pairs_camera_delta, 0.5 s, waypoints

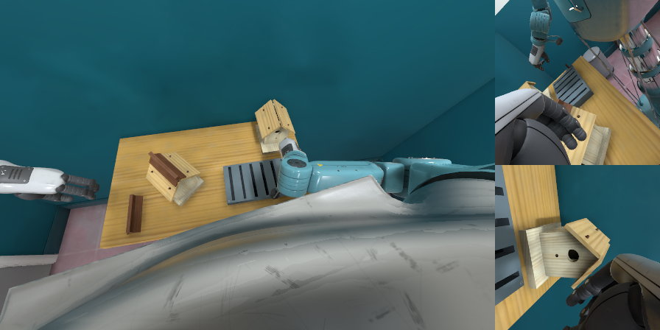R 169 -33 583, 60 11 79, -36 -85 39, 17, tips 15 24 127, 22 73 129, 5 39 107. L -409 75 422, 0 44 90, -98 18 -8, 38, tips 15 -20 124, 21 -73 125, 4 -73 125. Base. Camera 651, 0 -44 -90

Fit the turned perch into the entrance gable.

R: position x=+0 y=+0 z=+0 grip=+53 thumb thumb_x=+1 thumb_y=-37 thumb_z=-5 index index_x=-6 index_y=+32 index_z=-6 middle middle_x=+1 middle_y=+5 middle_z=-32 | L: position x=+0 y=+0 z=+0 grip=+1 thumb thumb_x=+0 thumb_y=+0 thumb_z=+0 index index_x=+0 index_y=-1 index_z=+0 middle middle_x=+0 middle_y=+0 middle_z=+0
